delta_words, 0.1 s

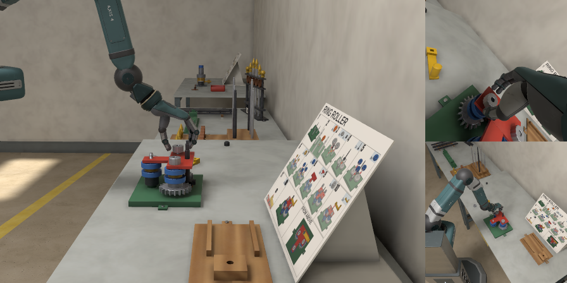R -94 312 1269, 11 99 0, 98 -11 16, 44, tips 15 17 124, 24 76 125, 7 77 125. Base. Camera 437, 0 23 97, 100 -1 0

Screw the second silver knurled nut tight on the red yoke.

R right 2 up 3 tipaway 2 cw 1 tipright 8 open 1t500500500i500501500 B500500500
